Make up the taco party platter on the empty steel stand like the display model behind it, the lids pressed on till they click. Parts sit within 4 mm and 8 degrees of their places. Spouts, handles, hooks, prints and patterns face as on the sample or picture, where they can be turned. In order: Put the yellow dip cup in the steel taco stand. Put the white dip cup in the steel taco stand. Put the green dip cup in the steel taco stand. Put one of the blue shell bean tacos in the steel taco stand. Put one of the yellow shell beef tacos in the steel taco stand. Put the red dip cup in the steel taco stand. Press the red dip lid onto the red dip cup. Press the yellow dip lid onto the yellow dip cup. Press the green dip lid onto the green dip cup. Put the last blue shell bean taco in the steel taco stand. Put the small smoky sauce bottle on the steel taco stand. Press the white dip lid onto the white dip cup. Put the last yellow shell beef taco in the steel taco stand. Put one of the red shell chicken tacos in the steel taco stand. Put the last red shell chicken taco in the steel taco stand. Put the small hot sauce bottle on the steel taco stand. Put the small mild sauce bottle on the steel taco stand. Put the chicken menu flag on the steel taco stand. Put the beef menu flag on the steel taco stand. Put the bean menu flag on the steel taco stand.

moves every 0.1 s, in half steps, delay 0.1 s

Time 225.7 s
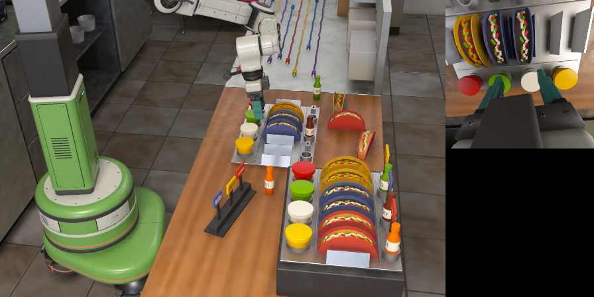C535 R518752658515599499495500400068e518702740

R612482562497434514500e491474539
R612486562495434513500e487492531
R612490562494436511500
R612492562495436509500
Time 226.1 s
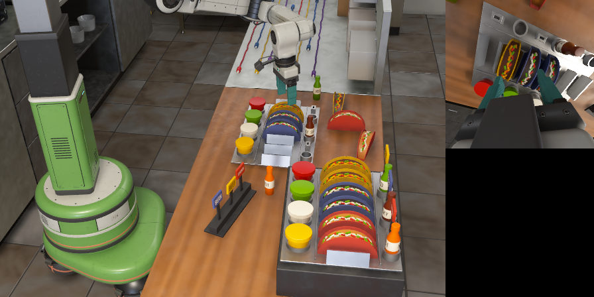C535 R545747673504600502547500412068e516696750

R612496562496434505500
R614500561497434501500e508488494
R613508560500436500500e513484486
R607514556501442498500e516486478
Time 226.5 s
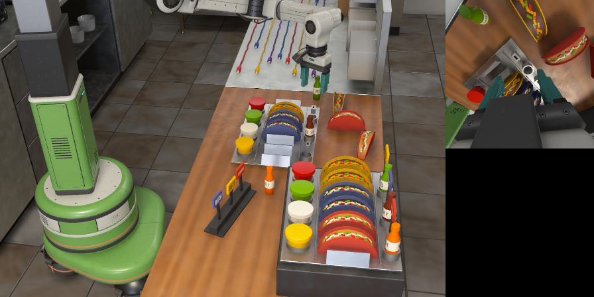C535 R569747686499600500583501444068e517694748

R588524545501452498500
R567532534501462498500
R540534520501478498500
R519530507501490496500
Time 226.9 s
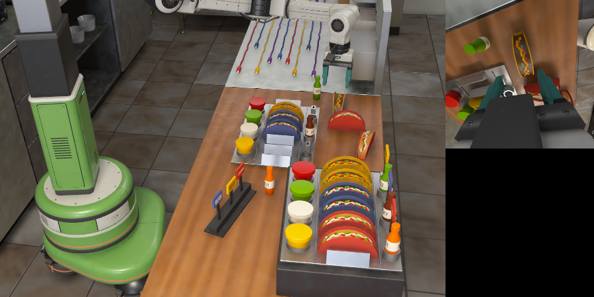C535 R585751695499600499596501473068e519694744

R506518500
hold
R500500500
hold
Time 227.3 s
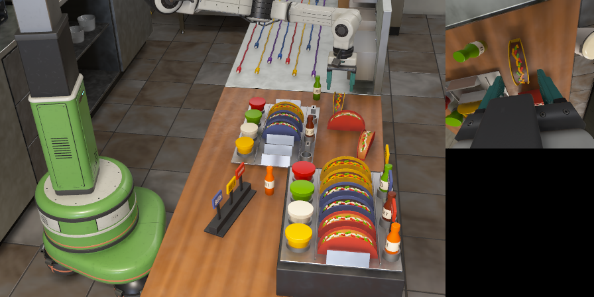C535 R588755696500600500597500477068e519695743

R500502500500500500478
R498508499
R498516499
R498530499
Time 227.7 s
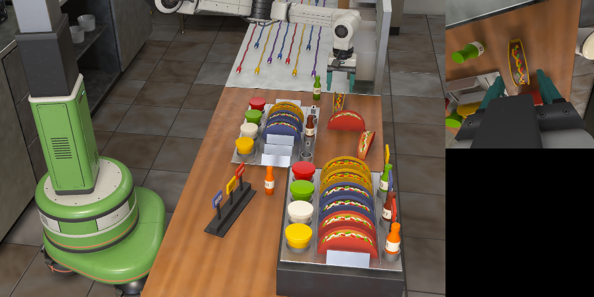C535 R588757696500600500597500477061e519696743

R501540498
R501536498
R500524500
hold
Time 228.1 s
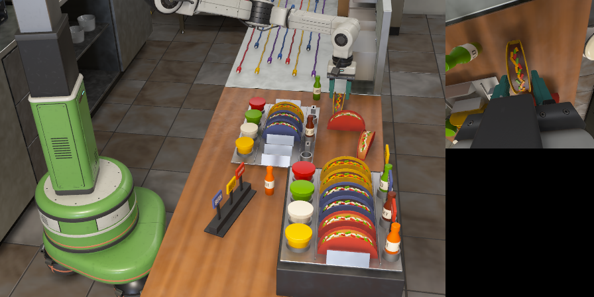C535 R588764696500600500597500477046e518700741

R500502500
hold
hold
R498498499500500500494
hold
R500500500
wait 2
